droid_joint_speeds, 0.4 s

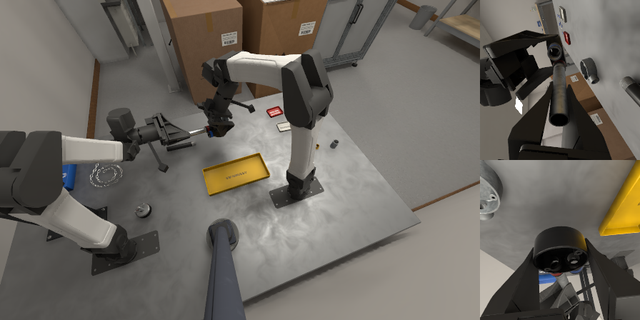R joints 26 15 94 63 60 -72, 365 -100 96, -10 51 -86, -98 -18 1, 64. L joints 20 10 137 -38 32 47, 353 24 115, 19 -97 -18, 40 24 -88, 19. Camera -96 -22 630, 48 -17 -86, -33 -94 0

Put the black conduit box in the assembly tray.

[0.00, 0.00, 0.00, 0.00, -0.02, 0.00, 0.28, 0.13, -0.34, 0.12, 0.16, 0.12, -2.09, 0.88]
